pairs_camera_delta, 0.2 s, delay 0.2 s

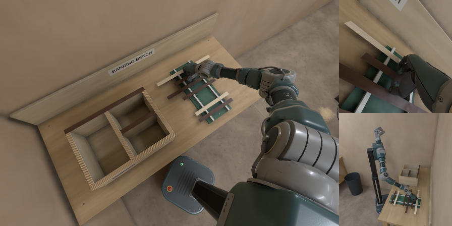R 120 -233 981, -4 33 94, -58 -78 25, 17, tips 17 25 107, 17 69 108, 6 43 74, -10 41 66, -21 39 60. Base. Camera 1645, 4 -32 -95

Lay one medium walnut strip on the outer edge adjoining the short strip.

position x=+1 y=+2 z=+0 thumb thumb_x=+0 thumb_y=+1 thumb_z=+0 index index_x=+0 index_y=-1 index_z=+0 middle middle_x=+0 middle_y=+0 middle_z=+0 ring ring_x=+0 ring_y=+0 ring_z=+0 little little_x=+0 little_y=+0 little_z=+0 | base forward=+0 left=+0 turn_left=+0.0
